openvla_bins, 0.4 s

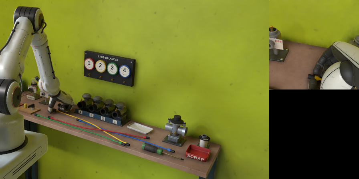R -455 129 1800, -37 77 52, 64 -20 74, 4, tips 24 48 154, 25 86 157, 9 61 105, -14 57 94, -30 55 84. Base. Camera 724, 7 -95 -32

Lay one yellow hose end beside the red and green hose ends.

128 128 128 128 128 128 1 128 131 128 128 123 128 128 128 128 128 128 128 128 128 128 128 128 128
